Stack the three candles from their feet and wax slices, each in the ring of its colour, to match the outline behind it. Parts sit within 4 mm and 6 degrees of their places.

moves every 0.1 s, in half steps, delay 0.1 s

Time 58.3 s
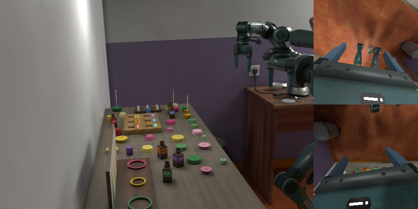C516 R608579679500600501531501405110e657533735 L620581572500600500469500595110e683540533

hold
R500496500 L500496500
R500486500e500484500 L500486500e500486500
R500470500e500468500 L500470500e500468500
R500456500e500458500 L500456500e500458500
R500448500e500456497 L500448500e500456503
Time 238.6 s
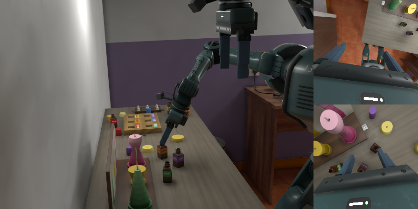C516 R502616537457590506515500599069e559545597 L541534423500600500490500600110e594506378

R534498606500494490500e587508567
R534498606499496488500
R534498606499496488500
R534498606500494490500
R534502603498494491500
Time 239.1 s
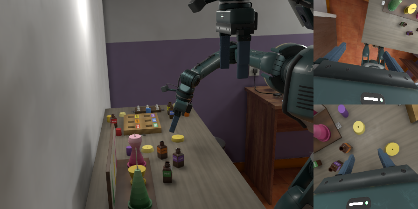C516 R511616565465594504511500599069e583548614 L541534423500600500490500600110e594506378

R530512598498496491500
R524536577499496493500
R516558553501496494500
R509558528
R503546510502500499500
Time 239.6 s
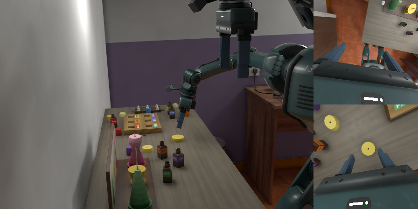C516 R518622587472596501506501600069e599554620 L541534423500600500490500600110e594506378

R500524500
R500508500
R500500500
hold
R499502498500500500497
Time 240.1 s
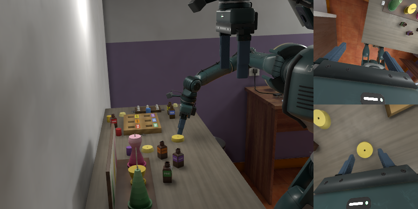C516 R518629589472596502506500600069e599555620 L541534423500600500490500600110e594506378

R495518496
R492534496500500500497
R493542498
R497538500
R500526500
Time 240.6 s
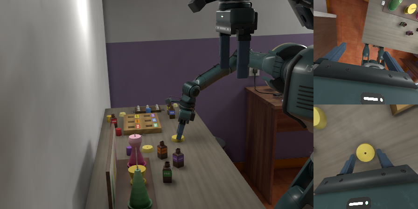C516 R517636588473596502506500600063e595555619 L541534423500600500490500600110e594506378

R500512500
hold
R500500500500500500497
hold
R500498500500500500497
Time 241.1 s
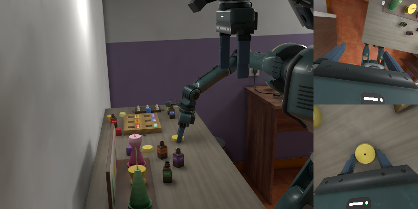C516 R517638588473596501506500600060e594555618 L541534423500600500490500600110e594506378

hold
R500500500500500500497
hold
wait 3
R500482500
R498462494
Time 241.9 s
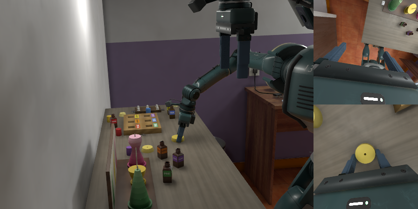C516 R517638588473596501506500600056e594555618 L541534423500600500490500600110e594506378

R489442476
R481434452500498500500
R471438426500496500500
R466452407500494500500
R462462398500494500500
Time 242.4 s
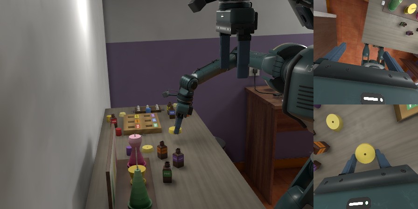C516 R513624579472596501505500600056e590553617 L541534423500600500490500600110e594506378

R461466397500494500500
R462466398500494500500
R462466398500494500500e420470443
R460464399500494500500
R460464399500494500500
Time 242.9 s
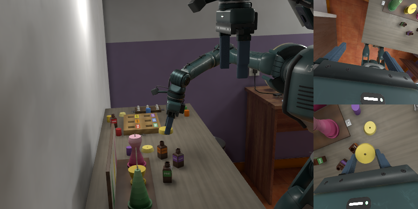C516 R503615551473596500499500600056e569547605 L541534423500600500490500600110e594506378

R462464398498494501500
R462466398498494501500
R462466398500494500500e444478417
R462466398500494500500e448476409
R461468397500494500500
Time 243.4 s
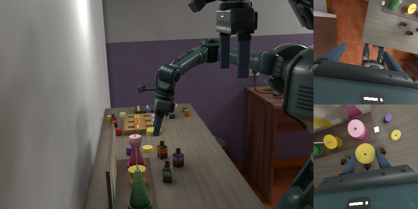C516 R492605524473596498494500600056e551541586 L541534423500600500490500600110e594506378

R461474397498494501500
R462486398
R464496404500498500500
R471500424500498500500
R482502451
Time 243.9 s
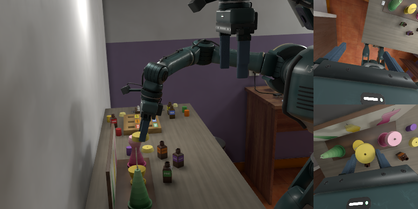C516 R482600497473596497490500599056e540540560 L541534423500600500490500600110e594506378

R490500477
Re499496493
hold
R500500500
R500502500
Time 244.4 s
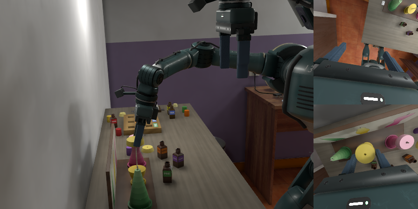C516 R480600490473596497489500599056e539541552 L541534423500600500490500600110e594506378

R500514500
R501528502
R500544503
R498554501
R500568500e496528495
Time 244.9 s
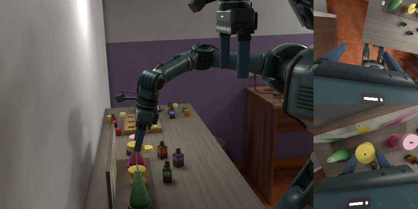C516 R480606490473596497489500599056e538544553 L541534423500600500490500600110e594506378

R500574500
R500560500
R500540500
R500518500
R501508502501500502510
